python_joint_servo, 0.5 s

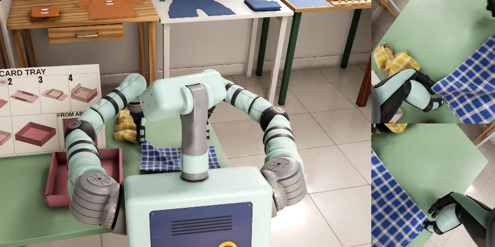R joints 95 40 -61 61 132 -128 86, 597 -140 43, -71 -2 -70, 70 1 -71, 18, tips 13 24 105, 18 55 105, 3 54 106. L joints 95 34 -57 60 130 -130 92, 592 92 43, -71 -1 -71, -71 0 71, 18, tips 13 -24 104, 18 -54 106, 4 -54 106. Torso joints 125. Base. Camera -636 157 972, 81 -14 -57, -16 -99 3
right.servo_j([1.656, 0.698, -1.058, 1.072, 2.302, -2.234, 1.497])
right.gripper.move(0.018)
right.move_thumb(0.013, 0.024, 0.105)
right.move_index(0.018, 0.055, 0.105)
right.move_middle(0.003, 0.054, 0.106)
left.servo_j([1.655, 0.594, -0.997, 1.053, 2.268, -2.263, 1.604])
left.gripper.move(0.018)
left.move_thumb(0.013, -0.024, 0.104)
left.move_index(0.018, -0.054, 0.106)
left.move_middle(0.004, -0.054, 0.106)
torso.move(0.125)
base.move(0.000, 0.000, 0.000)

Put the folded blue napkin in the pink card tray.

right.servo_j([1.707, 0.692, -1.067, 1.019, 2.348, -2.276, 1.496])
right.gripper.move(0.017)
right.move_thumb(0.012, 0.024, 0.104)
right.move_index(0.017, 0.055, 0.105)
left.servo_j([1.708, 0.585, -1.004, 0.993, 2.311, -2.300, 1.599])
left.move_middle(0.003, -0.054, 0.106)
